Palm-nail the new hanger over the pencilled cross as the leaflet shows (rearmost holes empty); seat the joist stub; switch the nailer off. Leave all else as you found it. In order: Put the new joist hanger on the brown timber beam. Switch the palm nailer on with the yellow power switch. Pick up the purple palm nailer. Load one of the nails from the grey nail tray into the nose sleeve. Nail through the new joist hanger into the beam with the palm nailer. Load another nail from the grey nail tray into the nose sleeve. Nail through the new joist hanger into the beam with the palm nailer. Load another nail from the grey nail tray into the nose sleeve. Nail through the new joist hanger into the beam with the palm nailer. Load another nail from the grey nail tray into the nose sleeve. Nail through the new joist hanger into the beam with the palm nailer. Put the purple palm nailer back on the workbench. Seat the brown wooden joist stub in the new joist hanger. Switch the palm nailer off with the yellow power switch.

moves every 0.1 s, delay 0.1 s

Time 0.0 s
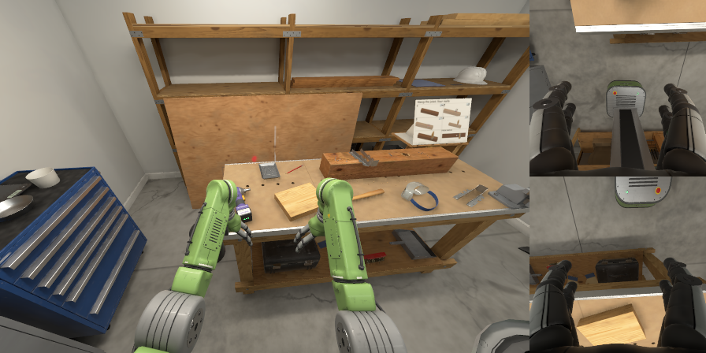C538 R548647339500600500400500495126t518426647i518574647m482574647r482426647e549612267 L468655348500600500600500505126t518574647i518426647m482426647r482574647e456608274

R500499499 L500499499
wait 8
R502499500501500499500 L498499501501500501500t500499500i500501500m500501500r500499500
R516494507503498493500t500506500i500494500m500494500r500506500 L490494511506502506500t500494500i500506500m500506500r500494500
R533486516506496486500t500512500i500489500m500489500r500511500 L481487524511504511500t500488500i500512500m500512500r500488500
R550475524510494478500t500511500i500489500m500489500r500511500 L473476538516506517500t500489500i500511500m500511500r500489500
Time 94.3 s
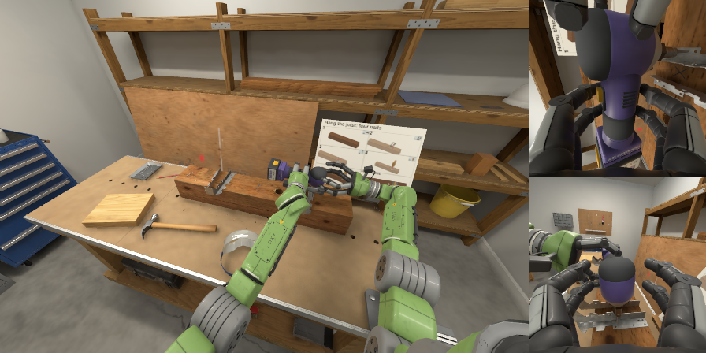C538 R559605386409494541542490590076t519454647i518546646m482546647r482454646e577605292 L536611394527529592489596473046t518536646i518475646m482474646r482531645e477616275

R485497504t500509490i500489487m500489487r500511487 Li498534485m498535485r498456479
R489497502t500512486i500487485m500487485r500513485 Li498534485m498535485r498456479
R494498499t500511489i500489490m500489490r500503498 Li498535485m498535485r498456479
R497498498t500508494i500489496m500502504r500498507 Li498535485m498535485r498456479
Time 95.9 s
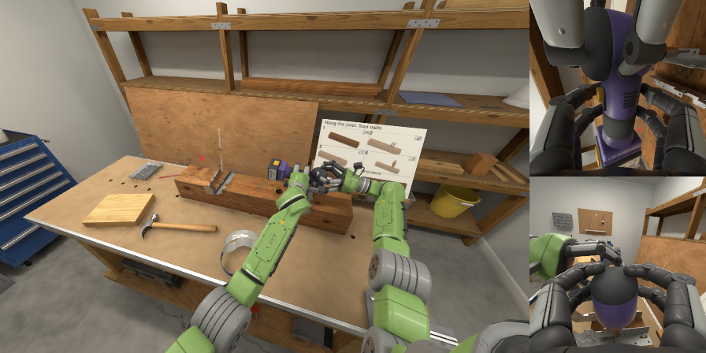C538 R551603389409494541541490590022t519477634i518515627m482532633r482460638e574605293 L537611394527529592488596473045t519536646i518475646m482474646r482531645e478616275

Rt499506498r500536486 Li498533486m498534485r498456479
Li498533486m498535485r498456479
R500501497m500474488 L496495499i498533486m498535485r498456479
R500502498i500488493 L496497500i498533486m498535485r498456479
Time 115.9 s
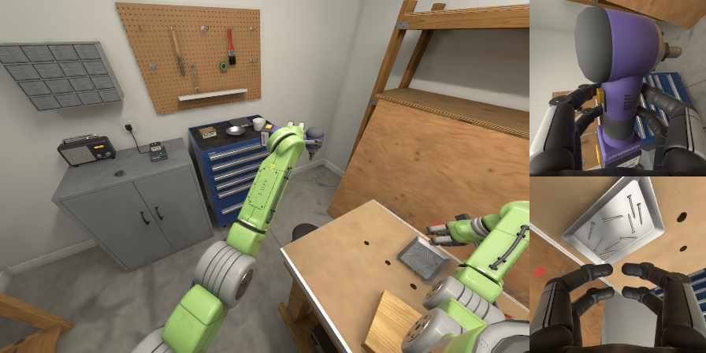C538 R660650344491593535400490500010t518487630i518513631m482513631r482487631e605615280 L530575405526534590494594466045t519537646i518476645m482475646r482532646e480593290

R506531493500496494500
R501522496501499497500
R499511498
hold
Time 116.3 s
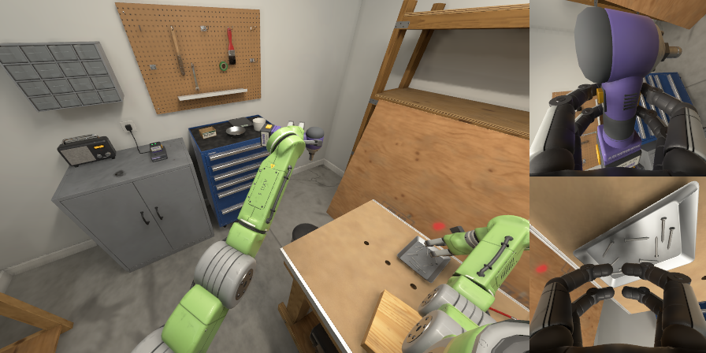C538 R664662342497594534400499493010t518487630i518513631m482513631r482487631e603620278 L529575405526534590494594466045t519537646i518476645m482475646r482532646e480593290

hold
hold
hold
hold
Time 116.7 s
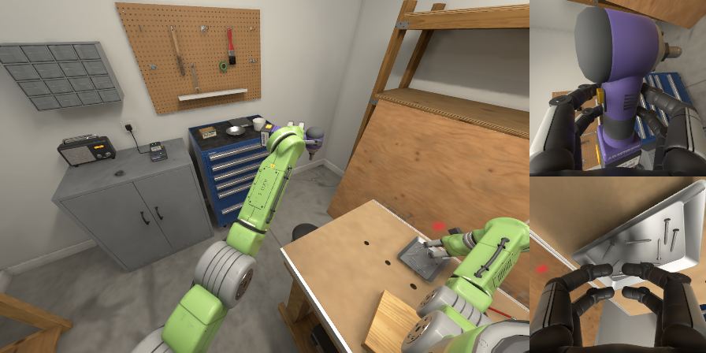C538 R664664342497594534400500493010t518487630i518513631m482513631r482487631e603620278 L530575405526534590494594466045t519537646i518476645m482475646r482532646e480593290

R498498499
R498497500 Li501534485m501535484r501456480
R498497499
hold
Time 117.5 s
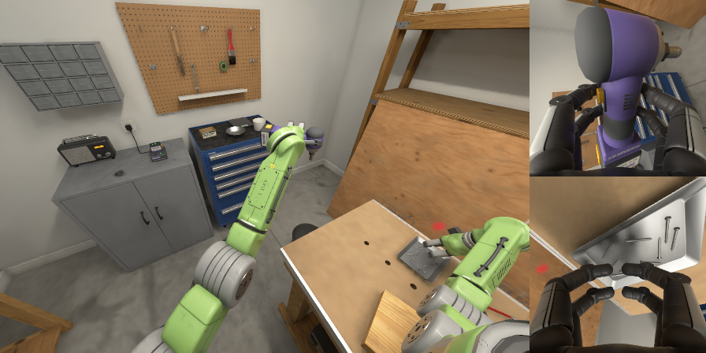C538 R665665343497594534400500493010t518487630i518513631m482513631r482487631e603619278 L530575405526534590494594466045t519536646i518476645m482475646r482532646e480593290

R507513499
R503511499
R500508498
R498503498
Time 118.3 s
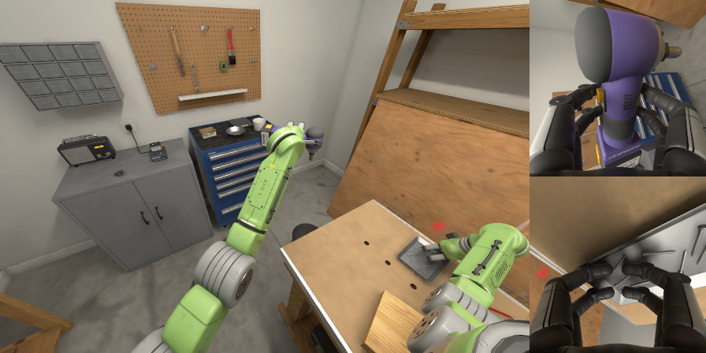C538 R668672343498594534400500494010t518487630i518513631m482513631r482487631e605618278 L529575405526534590494594466045t519536646i518476645m482475646r482532646e480593290

hold
R498499498
hold
R498500498t500503501i500497500m500497500r500503500
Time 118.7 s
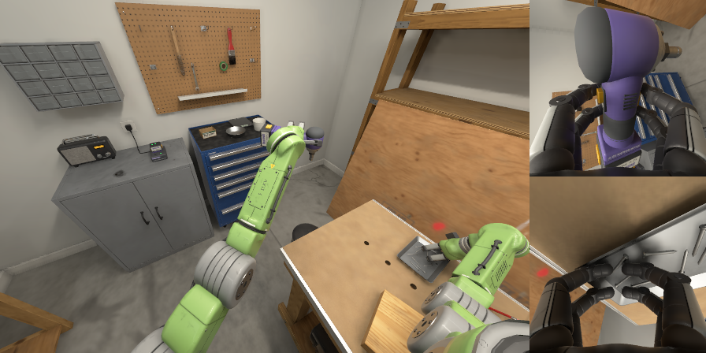C538 R669673343499594534400501494010t518487630i518513631m482513631r482487631e605618278 L530575405526534590494594466045t519536646i518476645m482475646r482532646e480593290

Rt500505500i500495500m500495500r500505500
Rm500495500r500505500
Rt500504501i500495501m500495500r500505500
Rt500503501i500496501m500495500r500505500 L499496497
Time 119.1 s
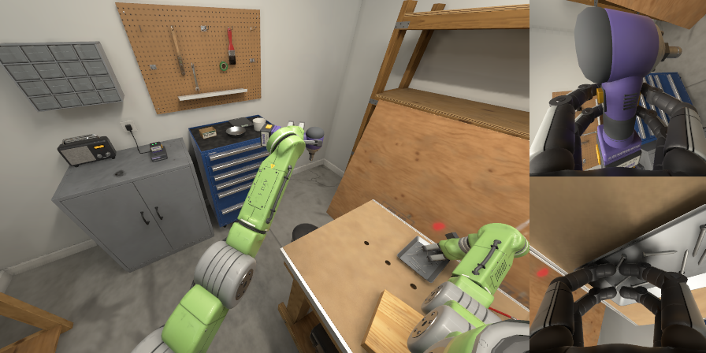C538 R669673343499594534400501494001t518491630i518509630m482509631r482491631e605618279 L530575405526534590494594466045t519536646i518476645m482475646r482532646e480593290

R498500498t500499499i500499499m500498498r500502498
Rt500501497i500496496m500496496r500504496
hold
Rt500503499i500496498m500495497r500505497
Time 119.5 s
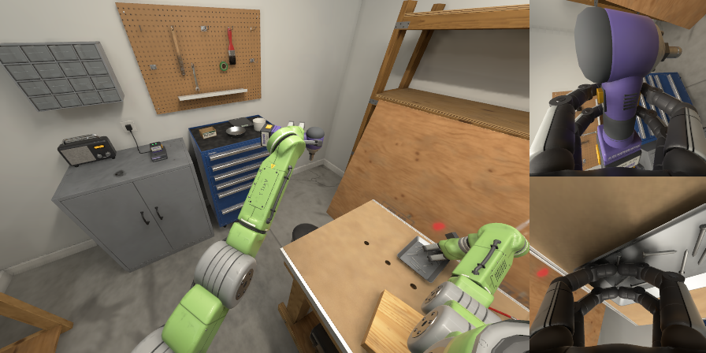C538 R669673343499594534400501494000t518492629i518507629m482507630r482494630e605618279 L530575405526534590494594466045t519536646i518476645m482475646r482532646e480593290

Rm500495498r500505498
hold
hold
R498500498
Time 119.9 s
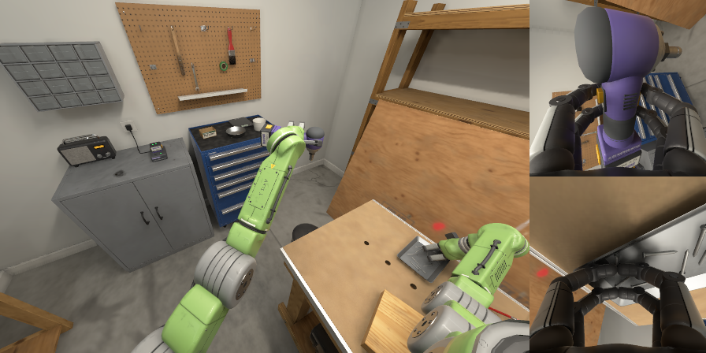C538 R669673343499594534400501494000t518492629i518507629m482506630r482494630e605618279 L530575405526534590494594466045t519536646i518476645m482475646r482532646e480593290

hold
hold
hold
hold
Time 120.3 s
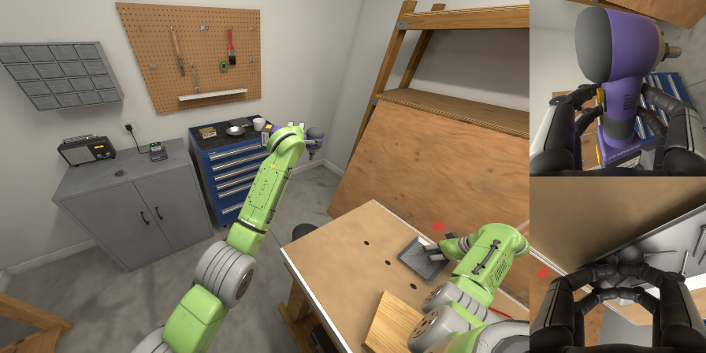C538 R669673343499594534400501494000t518492629i518507629m482506630r482494630e605618279 L530575405526534590494594466045t519536646i518476645m482475646r482532646e480593290

hold
hold
hold
R498495498
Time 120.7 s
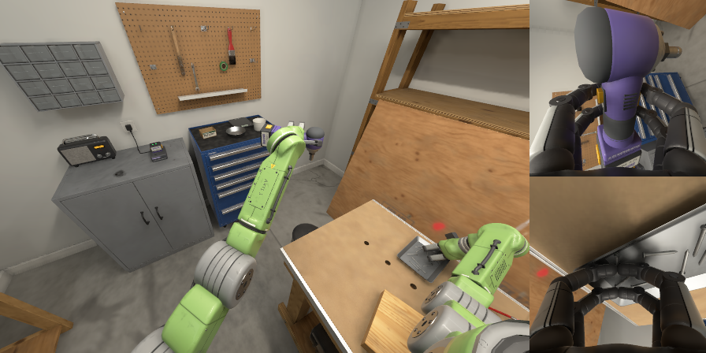C538 R669673343499594534400501494000t518492629i518507629m482506630r482494630e605618279 L530575405526534590494594466045t519536646i518476645m482475646r482532646e480593290

R498491498
R499485499t500502499i500496498m500496498r500504498
R498479498t500501500i500497499m500497499r500502499
R498473498
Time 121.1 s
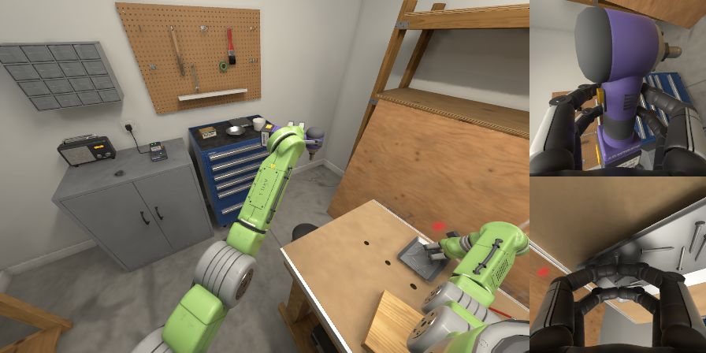C538 R668671343498594534400500494000t518492630i518507630m482506630r482494630e605617279 L530575405526534590494594466045t519536646i518476645m482475646r482532646e480593290

R498472498r500503499
R499481498
hold
hold
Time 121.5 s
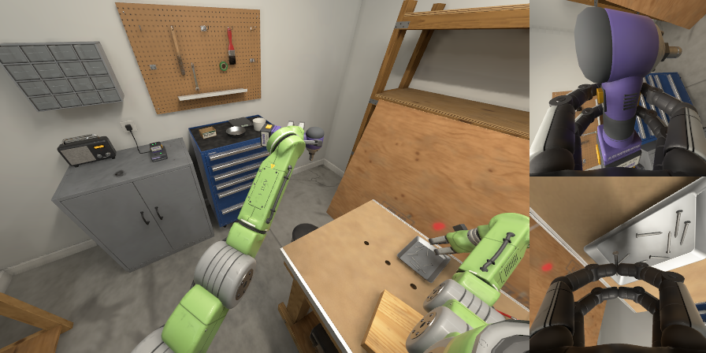C538 R668661344499594534400501494000t518492630i518507630m482506630r482494630e605616279 L530575405526534590494594466045t519536646i518476645m482475646r482532646e480593290

hold
R497484498t500503499i500496499m500496498r500505498
R494470499500502502500t500504498i500495497m500494497r500506497
R486465503500506506500t500504497i500493496m500493496r500507496
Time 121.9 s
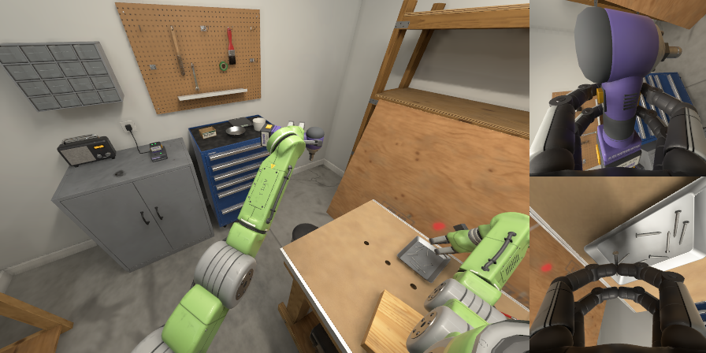C538 R668659343498594534400500494000t518492631i518507630m482506630r482494630e605615279 L530575405526534590494594466045t519536646i518476645m482475646r482532646e480593290

R478468508501509511500t500505496i500492495m500491495r500508495
R472476511501512513500t500506496i500490494m500490494r500510494
R471484511500513514500t500507495i500489493m500489493r500511493
R470489511500513515500t500508495i500488492m500488492r500512492
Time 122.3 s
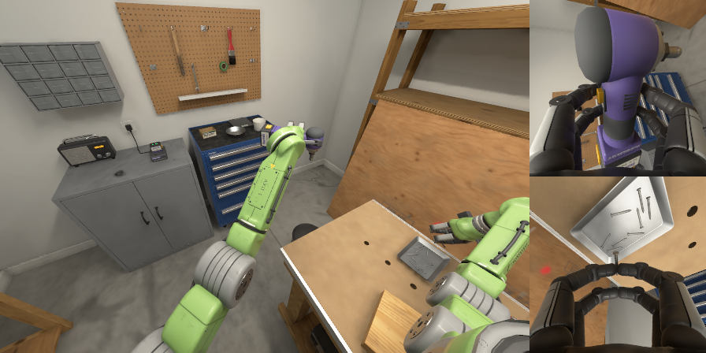C538 R662648347492593535401490504000t518492630i518507630m482506630r482494630e606612282 L530575405526534590494594466045t519536646i518476645m482475646r482532646e480593290

R470489511500513515500t500509494i500486491m500486491r500514491
R469490511501513515500
R469489511501513515500
R469489511499513515500t500510494
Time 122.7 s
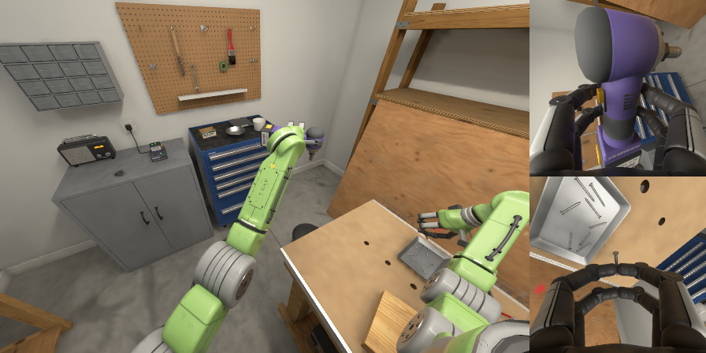C538 R650643352481591538407471523000t518492631i518506630m482506630r482494630e603611283 L530575405526534590494594466045t519536646i518476645m482475646r482532646e480593290

R470489511498513515500
R470489512498512516500
R470489512497511516500
R470489511496511516500
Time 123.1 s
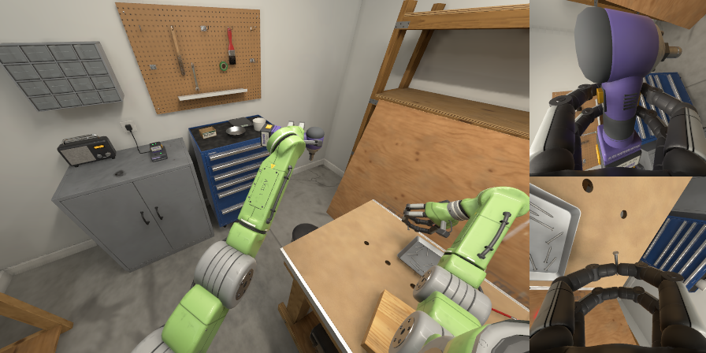C538 R637640358470586541422453541000t518493631i518507631m482506630r482494630e600611285 L530575405526534590494594466045t519536646i518476645m482475646r482532646e480593290

R470489511496511516500e494498507
R471489511497511515500e495500506
R470490511497511515500e494502506
R470489511496511516500
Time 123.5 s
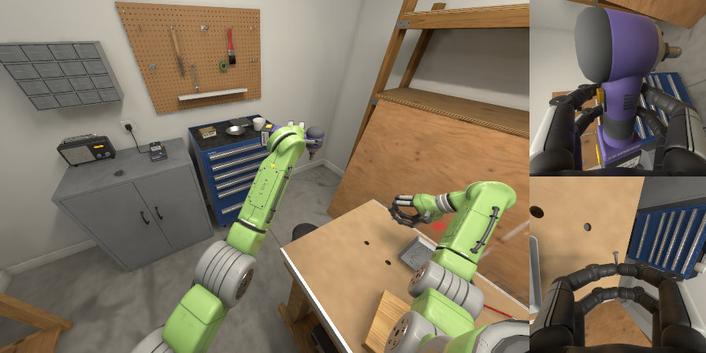C538 R623635365456579543445439557000t518493631i518507631m482506630r482494630e597609287 L530575405526534590494594466045t519537646i518476645m482475646r482532646e480593290

R470489511495510516500
R470489512494509516500 Lt499471491i501533485m501535484r501456479
R470489511494509516500 Li501533485m501535484r501456479
R470490511493509516500 Li501533485m501535484r501456479
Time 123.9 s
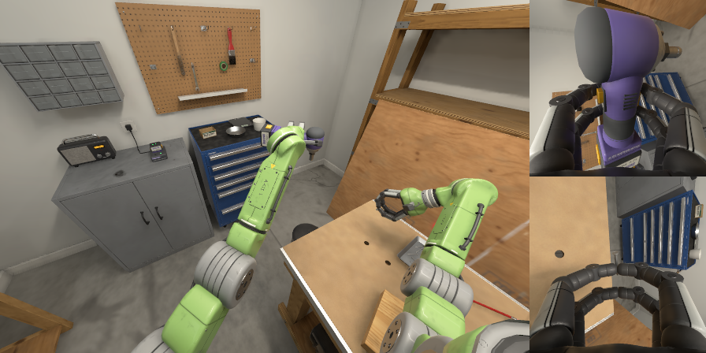C538 R611631371446571545469434568000t518493631i518507631m482506630r482494630e594609289 L530575405526534590494594466045t519536646i518476645m482475646r482531646e480593290

R470489511493508515500 Li501533485m501535484r501456480
R470489511492508515500
R471489511493508516500
R470490511493508516500
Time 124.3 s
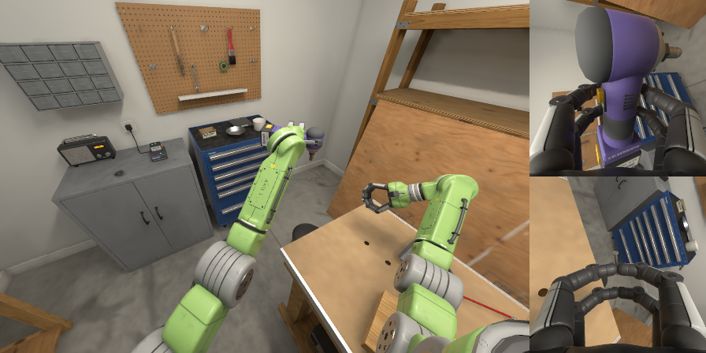C538 R598627377436563545493438578000t518493631i518507631m482506630r482494630e590608291 L530575405526534590494594466045t518537646i518476645m482475646r482531645e480593290

R470490511492508516500
R470489511491507516500
R470489511491506515500
R470489512491505515500
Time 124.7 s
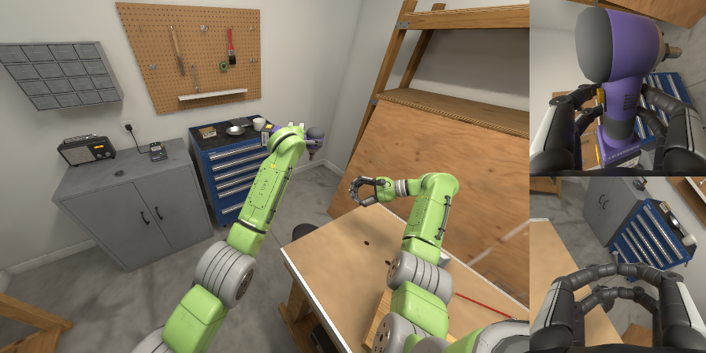C538 R586623383428553545516450585000t518493631i518507631m482506630r482494630e586608293 L530575405526534590494594466045t518537646i518476645m482475646r482531645e481593290

R470490512490505516500
R470490511490505516500
R470490511490505515500
R470489511490504515500
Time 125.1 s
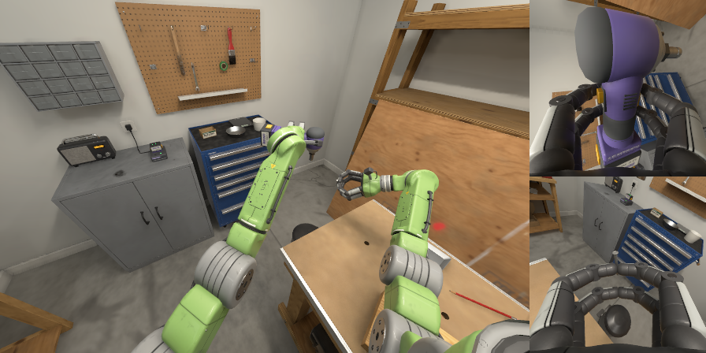C538 R575620388421543543530466589000t518493631i518507631m482506630r482494630e583607296 L530575405526534590494594466045t518537646i518476645m482475646r482531645e481593290

R469489511490504515500
R465490513491504513500
R462491515493503510500
R467493513496502506500
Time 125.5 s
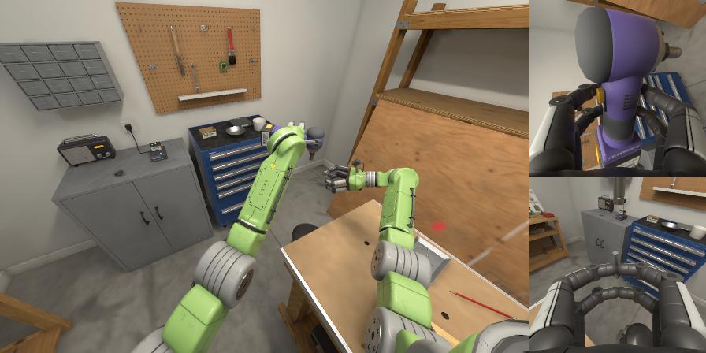C538 R562616394416532543541488590000t518493631i518507631m482506630r482494630e578606299 L530575405526534590494594466045t518537646i518476645m482475646r482531645e481593289

R477495508
R488497502
R496497498t500507495i500490494m500490494r500510494
Rt500504496i500493496m500493496r500507496
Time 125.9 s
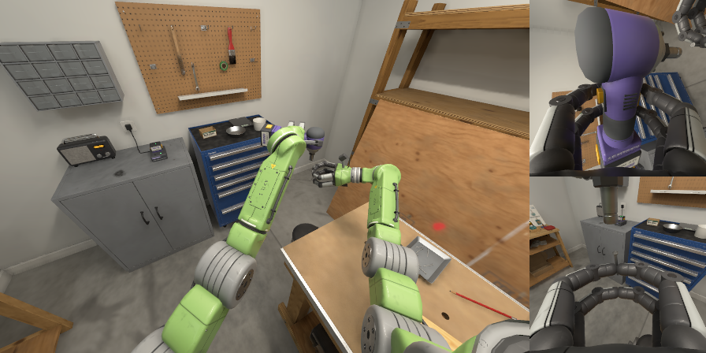C538 R550614400414528543543496590000t518493631i518507631m482506630r482494630e574606301 L530575405526534590494594466045t518537646i518476645m482475646r482531645e481593289

hold
hold
hold
hold
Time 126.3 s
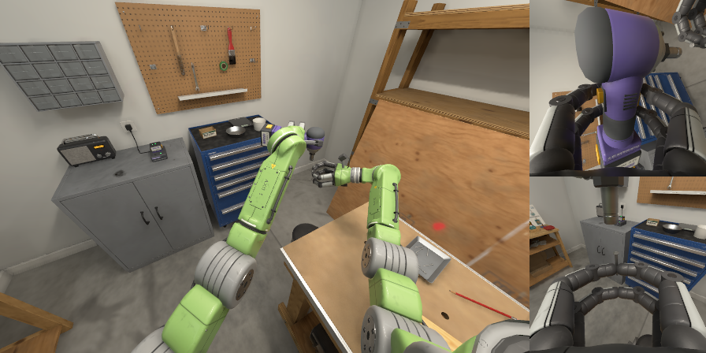C538 R550614400414528543544496590000t518492631i518506631m482506630r482494630e574606301 L530575405526534590494594466045t518537646i518476645m482475646r482531645e481593289

hold
R499498496
hold
hold
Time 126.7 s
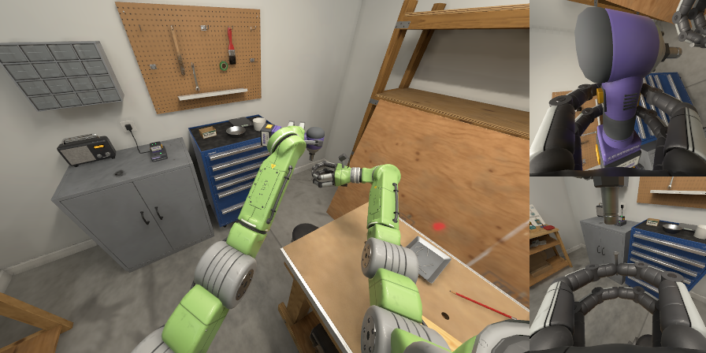C538 R550614399414528543544496590000t518492631i518506631m482506630r482494630e574607301 L530575405526534590494594466045t518537646i518476645m482475646r482531645e481593289

hold
B498499499
B491494495
R499498497 B481488489
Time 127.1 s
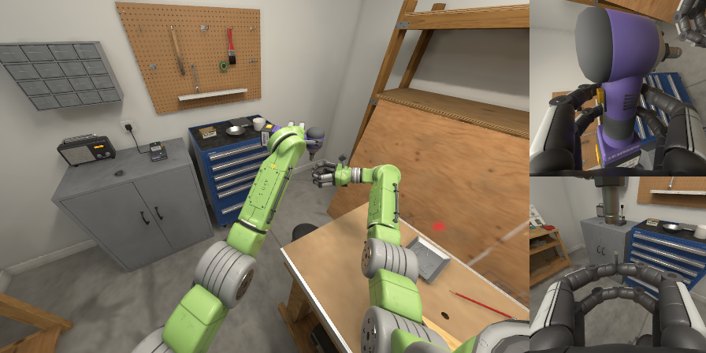C538 R550614399414528543544496590000t518492631i518506631m482506630r482494630e574607301 L530575405526534590494594466045t518537646i518476645m482475646r482531645e481593289

B471482483
B462477478
B454473474
B448469471
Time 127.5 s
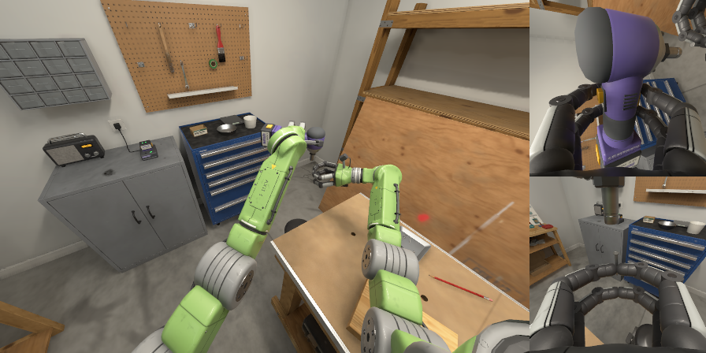C539 R551614398414529543544496590000t518492631i518506631m482506630r482494630e575607298 L531575403526534590494594466045t518537646i518476645m482475646r482531645e482593287

B444467468
B442466467
B442467467
B444467468
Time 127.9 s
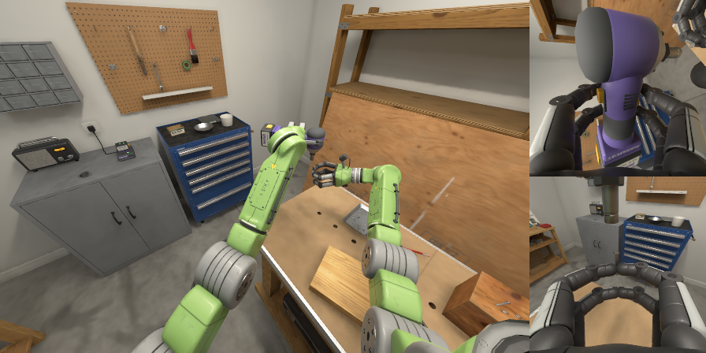C538 R550614399414528543544496590000t518492631i518506631m482506630r482494630e577607297 L530575404526534590494594466045t518537646i518476645m482475646r482531645e483593286

B448469470
B454472474
B461477478
B469481482
